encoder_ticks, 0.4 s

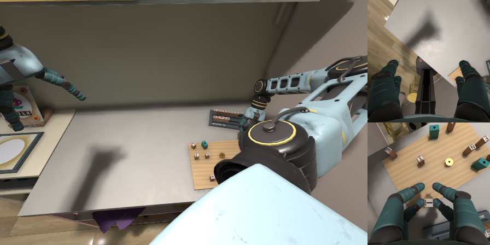R joints 57 111 -100 86 126 -74 -59, 162 -559 904, -15 45 -88, 96 30 -1, 13, tips 19 -15 131, 19 15 131, -19 15 131, -19 -15 131. L joints 122 -4 -106 48 -54 98 -39, 514 -31 1225, 0 0 -100, 0 -100 0, 112, tips 19 66 131, 19 -66 131, -19 -66 131, -19 66 131. Torso joints 763. Base. Camera 106 -61 1460, 44 -48 -76, -74 -68 0
2695,3312,905,3022,3487,1208,1377,13,19,-15,131,19,15,131,-19,15,131,-19,-15,131,3433,1998,839,2597,1429,3165,1601,112,19,66,131,19,-66,131,-19,-66,131,-19,66,131,763,0,0,2048

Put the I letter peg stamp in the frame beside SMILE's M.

2711,3276,892,2928,3593,1234,1511,13,19,-15,131,19,15,131,-19,12,130,-19,-11,130,3433,1998,839,2597,1429,3165,1600,112,19,66,131,19,-66,131,-19,-66,131,-19,66,131,763,0,0,2048
